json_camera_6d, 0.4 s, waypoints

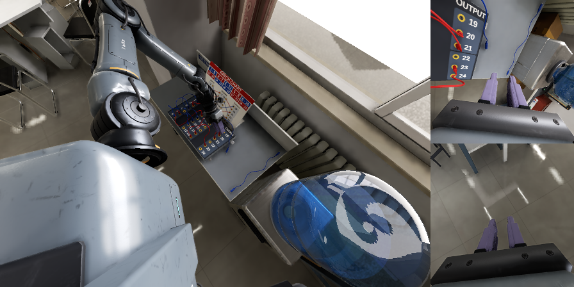R -430 470 809, -51 40 77, -29 -91 28, 24. L 27 -71 777, 36 72 59, 64 27 -72, 24. Base. Head 74 69. Camera 1745, 0 -36 -93
{"right": {"position": [-0.430, 0.470, 0.809], "rotation": [-0.813, 0.077, -0.578, -0.288, -0.915, 0.283], "gripper": 0.024}, "left": {"position": [0.027, -0.071, 0.777], "rotation": [0.676, -0.638, 0.369, 0.645, 0.269, -0.715], "gripper": 0.024}, "base": [0.000, 0.000, 0.000], "head": [1.293, 1.199]}

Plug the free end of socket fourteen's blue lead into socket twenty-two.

{"right": {"position": [-0.430, 0.471, 0.809], "rotation": [-0.812, 0.077, -0.578, -0.288, -0.915, 0.283], "gripper": 0.024}, "left": {"position": [0.058, -0.013, 0.826], "rotation": [0.374, -0.759, 0.534, 0.925, 0.268, -0.268], "gripper": 0.024}, "base": [0.000, -0.001, 0.000], "head": [1.289, 1.199]}
